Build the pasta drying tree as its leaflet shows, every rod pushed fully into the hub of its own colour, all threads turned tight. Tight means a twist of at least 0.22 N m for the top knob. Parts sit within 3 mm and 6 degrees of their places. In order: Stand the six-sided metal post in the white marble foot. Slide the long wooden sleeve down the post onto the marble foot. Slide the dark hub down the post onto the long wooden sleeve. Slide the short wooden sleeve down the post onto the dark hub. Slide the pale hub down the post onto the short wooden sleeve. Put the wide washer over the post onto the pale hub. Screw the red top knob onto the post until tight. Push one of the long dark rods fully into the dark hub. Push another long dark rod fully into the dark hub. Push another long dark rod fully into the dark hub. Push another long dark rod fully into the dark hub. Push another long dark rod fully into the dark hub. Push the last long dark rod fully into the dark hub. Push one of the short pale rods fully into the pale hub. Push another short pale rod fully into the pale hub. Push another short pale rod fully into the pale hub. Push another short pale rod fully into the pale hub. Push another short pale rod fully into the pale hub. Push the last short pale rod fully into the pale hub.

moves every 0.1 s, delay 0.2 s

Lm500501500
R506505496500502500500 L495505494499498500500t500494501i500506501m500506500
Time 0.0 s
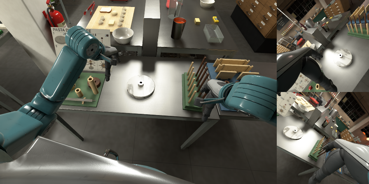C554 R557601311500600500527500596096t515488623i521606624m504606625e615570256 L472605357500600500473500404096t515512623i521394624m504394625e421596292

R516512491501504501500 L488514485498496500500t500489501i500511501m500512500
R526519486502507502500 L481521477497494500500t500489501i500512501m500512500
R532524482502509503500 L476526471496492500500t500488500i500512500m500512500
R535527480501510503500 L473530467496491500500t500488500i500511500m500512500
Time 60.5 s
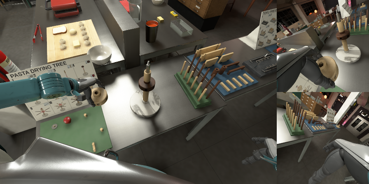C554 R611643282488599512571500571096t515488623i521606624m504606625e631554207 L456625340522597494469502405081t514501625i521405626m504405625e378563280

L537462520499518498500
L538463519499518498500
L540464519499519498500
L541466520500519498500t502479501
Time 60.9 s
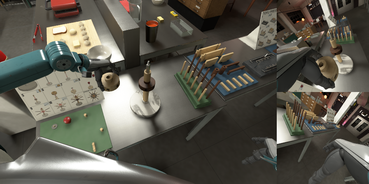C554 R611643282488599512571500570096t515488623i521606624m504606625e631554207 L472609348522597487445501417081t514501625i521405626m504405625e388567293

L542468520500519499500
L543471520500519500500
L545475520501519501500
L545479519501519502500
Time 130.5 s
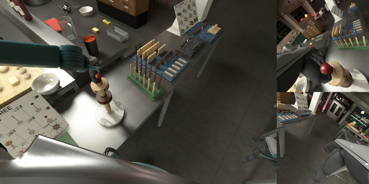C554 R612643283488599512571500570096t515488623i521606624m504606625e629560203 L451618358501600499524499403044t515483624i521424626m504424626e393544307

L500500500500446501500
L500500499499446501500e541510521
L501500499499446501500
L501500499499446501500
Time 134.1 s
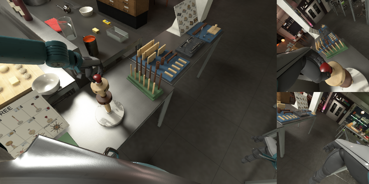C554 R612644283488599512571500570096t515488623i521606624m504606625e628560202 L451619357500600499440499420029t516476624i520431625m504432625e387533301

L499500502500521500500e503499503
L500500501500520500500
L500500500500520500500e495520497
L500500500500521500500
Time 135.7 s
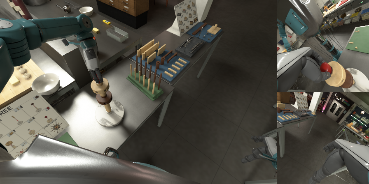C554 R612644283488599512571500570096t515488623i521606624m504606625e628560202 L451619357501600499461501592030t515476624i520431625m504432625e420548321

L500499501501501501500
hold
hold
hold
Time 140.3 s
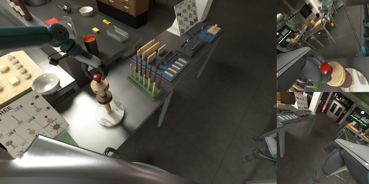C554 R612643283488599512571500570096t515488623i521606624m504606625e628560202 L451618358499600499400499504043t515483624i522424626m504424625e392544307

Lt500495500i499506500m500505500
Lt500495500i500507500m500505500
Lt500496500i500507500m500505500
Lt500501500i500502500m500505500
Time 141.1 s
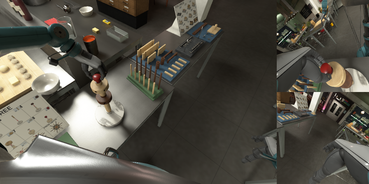C554 R612643283488599512571500570096t515488623i521606624m504606625e628560202 L451618358500600499400500504034t515481625i521431625m504434626e392544307

Lt503465489i499523493m500509496
L500500500500501500500
L499500500500508500500e505498504
L500500500500515500500i499523492
L500500501500512500500t502465488i499526491m501511496
L500500500500505500500t500464486i499527490
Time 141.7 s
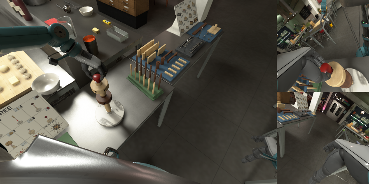C554 R612643283488599512571500570096t515488623i521606624m504606625e628560203 L450618358500600499401500512030t517478624i521432626m504434625e395544309

hold
hold
L499500500500521500500
L500500500500537500500
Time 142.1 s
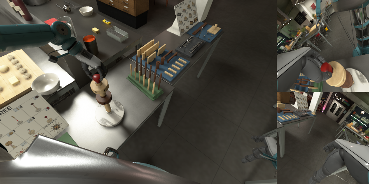C554 R612643283488599512571500570096t515488623i521606624m504606625e628560202 L451618358500600499402500519029t519477624i523432626m504435625e395544309

L501500500500528500500t495465486i497528489
hold
L498500498500503500500t489465487m501507497
hold
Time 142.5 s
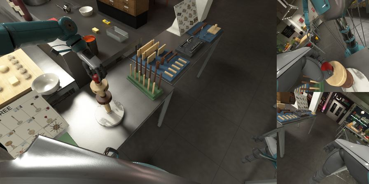C554 R612644283488599512571500570096t515488623i521606624m504606625e628560202 L451618358500600499414500551027t526476624i523432626m504437624e403547314

Lt487465486
L500500499500502501500t495473492i497521493m501505498
Lt496491498i499507498m500502499
Lt500501500i500499500m500499500
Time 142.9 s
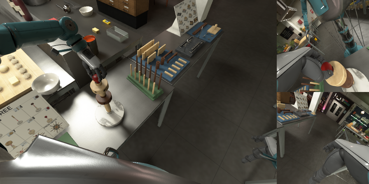C554 R612643283488599512571500570096t515488623i521606624m504606625e628560202 L451618358500600499414501551027t525476624i524432626m504437624e403547314

Lt499501500i501499500
Lt499502500i501499500m500498500
Lt499502500i501498500m500498500
Lt498504500i500494500m500493500
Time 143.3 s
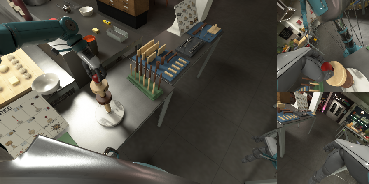C554 R612643283488599512571500570096t515488623i521606624m504606625e628560202 L451618358500600500415500552031t526479624i524430626m503435625e404547314

Lt494509500i499491499m501485500
Lt492508500i498491499m501484500
Lt493505500m501491500
Lt495501500i498498500
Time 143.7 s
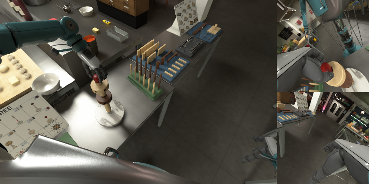C554 R612643283488599512571500570096t515488623i521606624m504606625e628560202 L451619358500600500415500553047t522485624i523422626m504424625e404547315

Lm500501500
L500497500
L500486500t499500500e497489499
L501474499500499500500
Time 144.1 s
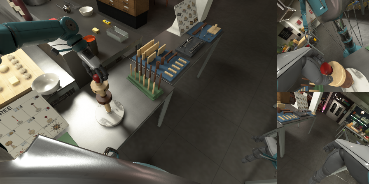C554 R612643283488599512571500570096t515488623i521606624m504606625e628560202 L451618358500600500415500553054t516488624i521419625m504418625e404546315

L509470491498495499500
L519473482497491497500
L527477474495487496500
L532481469494484495500
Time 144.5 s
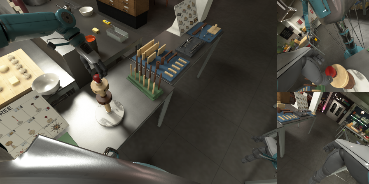C554 R612644283488599512571500570096t515488623i521606624m504606625e628560202 L453608355501600498412501548054t515488624i521419625m504419625e399541312

L534484469494483495500e484493488
L534486470493483495500
L533489472492483494500
L533491475492483494500
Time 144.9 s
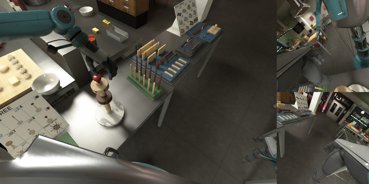C554 R612643283488599512571500570096t515488623i521606624m504606625e629560202 L467599342508599492404510526054t515488624i521419625m504419625e392537307

L531495478492484494500
L530498481492484493500
L528502484491484493500e501500501
L527504487491485493500
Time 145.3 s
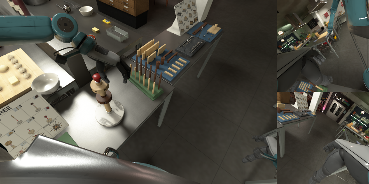C554 R612643283488599512571500570096t515488623i521606624m504606625e629559202 L482596332519597483402520500054t515488624i521419625m504419625e391538306

L525507490491485493500
L522510491491485492500
L520512494492485492500
L518514496492485492500
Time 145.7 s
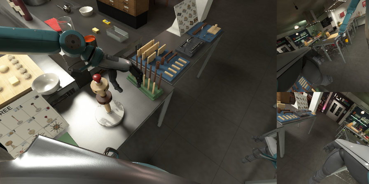C554 R612643283488599512571500571096t515488623i521606624m504606625e628560202 L493599326533591477407528475054t515488624i521419625m504419625e392540307

L515516497491486491500
L511519499492486491500
L508521501492485491500
L506521501492485490500
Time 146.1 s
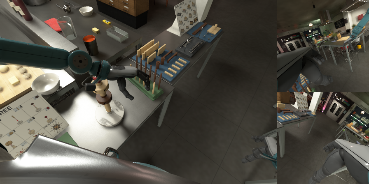C554 R612643283488599512571500570096t515488623i521606624m504606625e628560202 L501605324550583474419534452054t515488624i521419625m504419625e394546308

L502523501493486490500
L498524501494486491500
L494525501493485491500
L492525500493484490500
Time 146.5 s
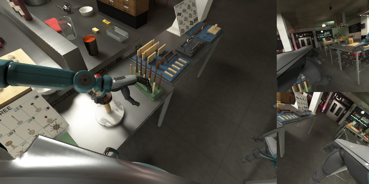C554 R612643283488599512571500570096t515488623i521606624m504606625e628560202 L504614325566572478437537432054t515488624i521419625m504419625e393563301

L488525499494485491500e495545452
L485524499495485492500e498538451
L480524498495484493500e496523461
L475525496495484493500e493508474
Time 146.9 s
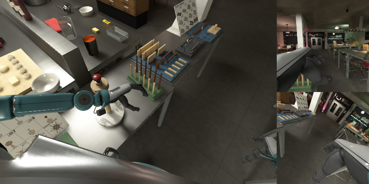C554 R612643283488599512571500570096t515488623i521606624m504606625e628560202 L500623326579561488458537417054t515488624i521419625m504419625e391582282

L472523494494484493500e491501480
L469521491494483494500e491500479
L465519488494483495500
L462518486494483495500
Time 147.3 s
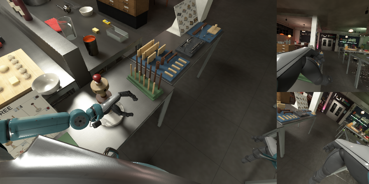C554 R612643283488599512571500570096t515488623i521606624m504606625e628560202 L490633324586551503483533407054t515488624i521419625m504419625e387584271

L459516484493483496500
L456513482492483497500
L454509479492484497500
L453507476492484497500
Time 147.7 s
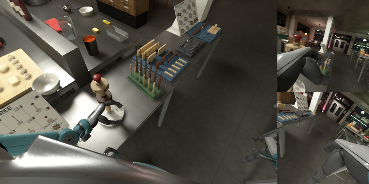C554 R612643283488598512571500570096t515488623i521606624m504606625e628560202 L473640318586547520510523403054t515488624i521419625m504419625e381580263

L453505475492485498500
L453504475491486499500
L458503477492487499500
L464502480493489499500
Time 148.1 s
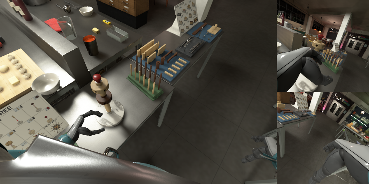C554 R612643283488599512571500570096t515488623i521606624m504606625e628560202 L452643309581547534533511406054t515488624i521419625m504419625e375570258

L471501484494491499500
L476501487496493499500
L485501492497496499500
L494500497
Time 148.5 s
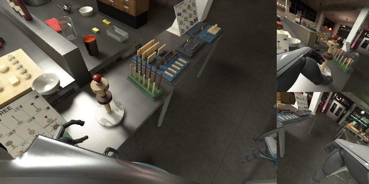C554 R612643283488599512571500570096t515488623i521606624m504606625e628560202 L437643301576550541547501412054t515488624i521419625m504419625e372564257

hold
hold
hold
hold
hold
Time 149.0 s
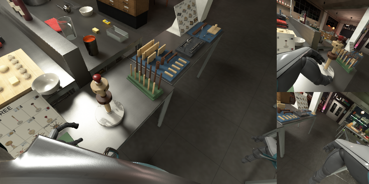C554 R612643283488599512571500570096t515488623i521606624m504606625e628560202 L434643299576550542549499413054t515488624i521419625m504419625e371563257

Ri499500500m500490500
Ri497500500m500466493
Ri495500500m501445471
Ri495500500m502452457
Rm502475462
hold
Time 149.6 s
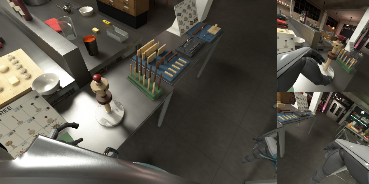C554 R612643283488599512571500570074t515488623i516605624m505551598e628560202 L434643299576550542549499413054t515488624i521419625m504419625e371563257

Rm500498493
Rm500499495
hold
hold
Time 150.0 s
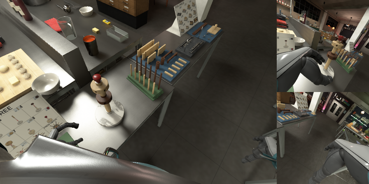C554 R612643283488599512571500570071t515488623i515605624m506543577e628560202 L434643299576550542549499413054t515488624i521419625m504419625e371563257

hold
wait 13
R509506509503502504500t500505502i500490502
R519512519507504508500t500510502i500484501
R525514524510505511500t500511501i500485497
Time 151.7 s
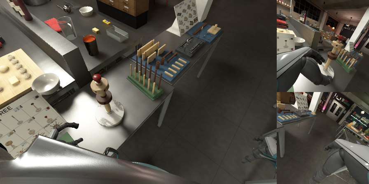C554 R613644285486598514572501570069t515489623i515603624m506543574e628561203 L434643299576550542549499413054t515488624i521419625m504419625e372563257

R528513524511506512500t500511499i500488490
R528509520512506512500t500509496i501489483
R526505516513506512500t500510490i501490487
R526501512514507511500t500512484i501490493
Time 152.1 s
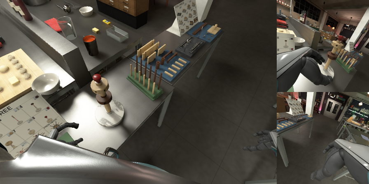C554 R624650295471591530577503564043t516504623i516581615m506543574e626566204 L434643299576550542549499413054t515488624i521419625m504419625e371563257

R525499509514507510500t500510486i501490498
R524497505514507510500t501511491i501494499
R523494502514507510500t501510497i501495500
R523493499515507510500t501507499i500499500
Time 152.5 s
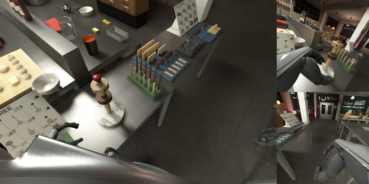C554 R634649300461577551582504557023t516518607i517569607m506543574e624571202 L434643299576550542549499413054t515488624i521419625m504419625e371563257

R523492497515507509500t500502499i501495498m500500499
R523491494515507508500t500497500i500499500m500501500
R522490492515507508500t500502500
R523489489515507508500m500500501
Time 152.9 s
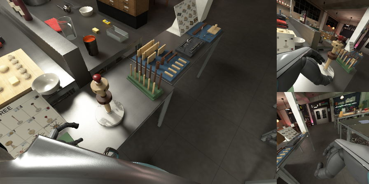C554 R644644300458558570587504549016t517523606i518566607m506543574e619577199 L434643299576550542549499413054t515488624i521419625m504419625e371563257

R523488487515508507500t500503500i500499500
R523489483516508506500t501507498i501492497m500500498
R523489479516509505500t501501500i500501500m500500499
R524488475515510505500i499503501e486513493
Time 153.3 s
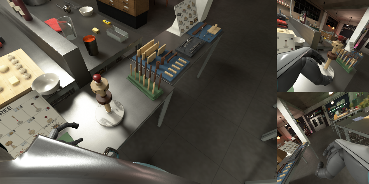C554 R654638294461536585592503540011t517527606i518565607m506544574e615582197 L434643299576550542549499413054t515488624i521419625m504419625e371563257

R525488471515510504500t500498501m500500501
R524489467515511503500
R523490466513511502500
R520492469511510501500
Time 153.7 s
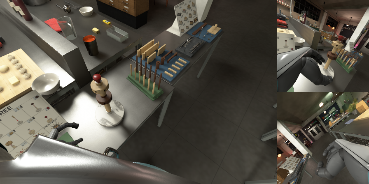C554 R665632282474513596596502526013t518527606i517567608m506544574e609587194 L434644299576550542549499413054t515488624i521419625m504419625e371563257

R516494475509508500500
R509497486505505500500
hold
hold
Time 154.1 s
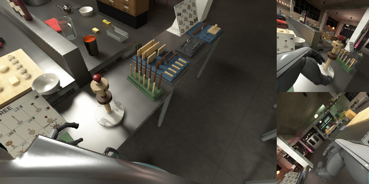C554 R673629272485501599599500515013t518527606i517567608m506544574e607589193 L434644299576550542549499413054t515488624i521419625m504419625e371563257

hold
hold
hold
R500499501
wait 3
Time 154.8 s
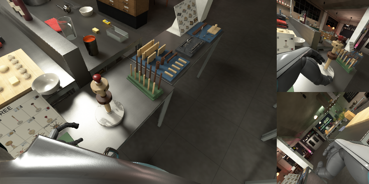C554 R672629272485501599599500515013t518527606i517567608m506544574e607589193 L434644299576550542549499413054t515488624i521419625m504419625e371563257

B500500502
B500500508
B500500517
B500500526
B500500535
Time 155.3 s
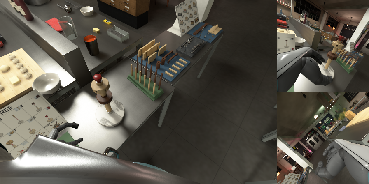C554 R672629272485501599599500515013t518527606i517567608m506544574e607589194 L434644299576550542549499413054t515488624i521419625m504419625e371563256

B499500543
B499500550
L500500499 B500499556
B500499562
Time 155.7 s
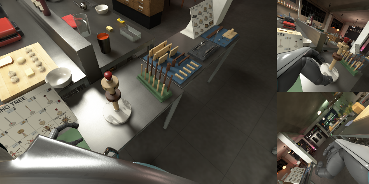C554 R673629272485501599599500515013t518527606i517567608m506544574e607589195 L434644299576550542549499413054t515488624i521419625m504419625e371563254

B499500568
B499500572
B500500575
R500500500 B500500577
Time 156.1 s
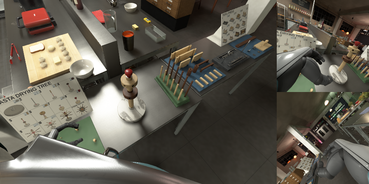C554 R672629272485501599599500515013t518527606i517567608m506544574e607589196 L434643299576550542549499413054t515488624i521419625m504419625e370563253

B499499579
B499499580
B499500579
B499500577
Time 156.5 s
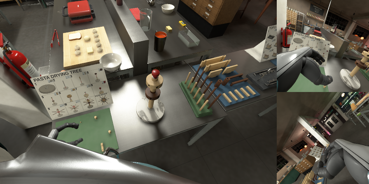C554 R673629272485501599599500515013t518527606i517567608m506544574e608589196 L434644299576550542549499413054t515488624i521419625m504419625e371563253

B500500574
B500500570
B499499566
B499499561
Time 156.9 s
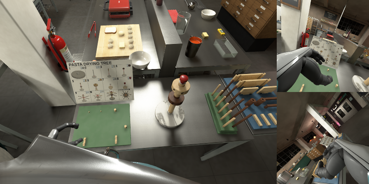C554 R673629272485501599599500515013t518527606i517567608m506544574e608589196 L434644299576550542549499413054t515488624i521419625m504419625e371563254

B500500555
B500500548
B500500540
B500500532
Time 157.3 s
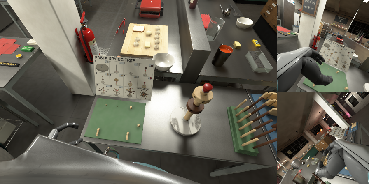C554 R673629272485501599599500515013t518527606i517567608m506544574e607589195 L434643299576550542549499413054t515488624i521419625m504419625e371563255

B500500524
B499500515
hold
hold
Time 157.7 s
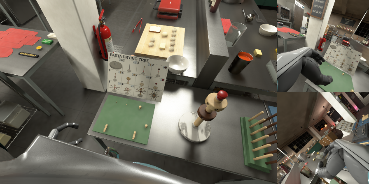C554 R673629272485501599599500515013t518527606i517567608m506544574e607589193 L434643299576550542549499413054t515488624i521419625m504419625e371563256

hold
hold
hold
hold
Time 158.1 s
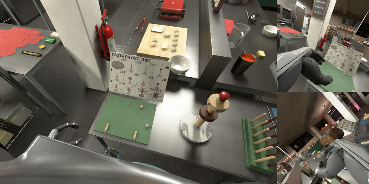C554 R673629272485501599599500515013t518527606i517567608m506544574e607589193 L434644299576550542549499413054t515488624i521419625m504419625e371563257

R500501500 L500501500
R500504500e501504500 L500504500e500504499
R500510500e501508499 L500509500e500509498
R500515500e502513499 L500514500e500515498
R500519500e501518500 L500519500e500519499
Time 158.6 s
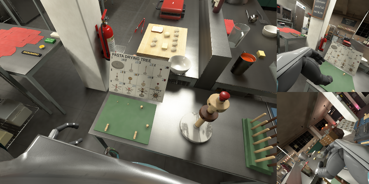C554 R673629272485501599599500515013t518527606i517567608m506544574e607589193 L434644299576550542549499413054t515488624i521419625m504419625e371564256

R500523500e501521502 L500524500e501523498
R500527500e501523506 L500527500e502526496
R500525500e501521504 L500524500e501523497
R500521500e501520501 L500521500e500521499
